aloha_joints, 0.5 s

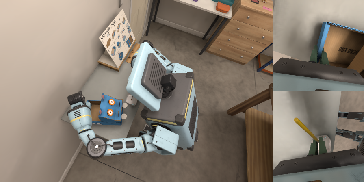R joints 125 31 -74 132 -77 97 2, 339 -84 944, -1 7 -100, -98 -17 0, 7. L joints 131 35 -97 79 -77 93 -27, 584 218 905, -10 -4 -99, -94 -33 11, 9. Torso joints 332. Base. Camera 227 457 1881, 8 -49 -87, -93 -36 12
[2.293, 0.609, -1.685, 1.386, -1.339, 1.622, -0.464, 0.08, 2.178, 0.543, -1.298, 2.297, -1.343, 1.690, 0.037, 0.06, 0.332, 0.000, 0.000, 0.000]

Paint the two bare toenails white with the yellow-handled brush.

[2.293, 0.607, -1.684, 1.378, -1.332, 1.628, -0.468, 0.00, 2.252, 0.599, -1.233, 2.256, -1.223, 1.735, -0.028, 0.00, 0.332, 0.000, 0.000, 0.000]
